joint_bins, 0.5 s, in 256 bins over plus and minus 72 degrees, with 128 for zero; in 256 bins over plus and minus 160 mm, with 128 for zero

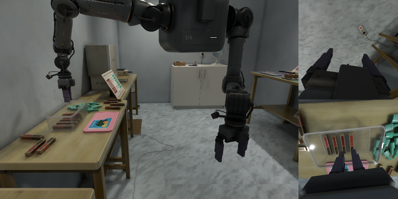R joints -20 102 -122 91 52 10 12, -181 -673 135, 0 -1 -100, -99 15 0, 25. L joints 8 -6 -38 87 -1 -96 40, 390 -38 13, 0 0 -100, 0 -100 0, 94. Torso joints 439. Base. Camera 836 -485 408, -92 27 -29, 28 96 -1

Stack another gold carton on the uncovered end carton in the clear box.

118 146 171 130 96 142 73 68 128 128 128 128 128 128 128 255 128 128 128 128
